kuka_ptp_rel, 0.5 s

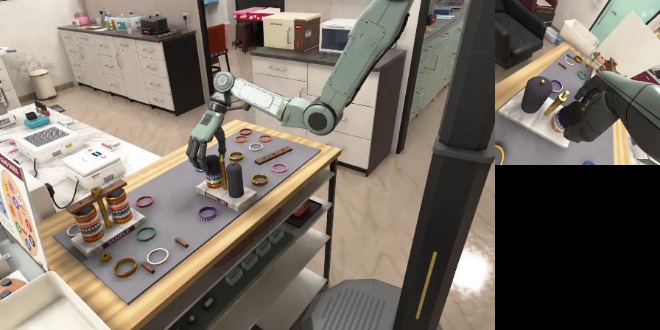R joints -2 19 88 37 -97 -71, 585 143 132, 0 0 -100, 16 99 0, 68, tips 19 12 149, 28 100 150, 5 99 150, -16 96 145. Torso joints 773. Base. Camera -92 942 723, 48 -71 -51, -85 -52 -7

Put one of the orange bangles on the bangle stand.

PTP_REL {A1 5.20, A2 1.73, A3 8.21, A4 -0.09, A5 -5.03, A6 10.31}
GRIP(76.8)
SET_thumb({thumb_x 0.0, thumb_y -1.0, thumb_z 0.0})
SET_index({index_x 0.0, index_y 1.0, index_z 0.0})
SET_middle({middle_x 0.0, middle_y 1.6, middle_z 0.0})
SET_ring({ring_x 0.0, ring_y 2.7, ring_z 0.0})
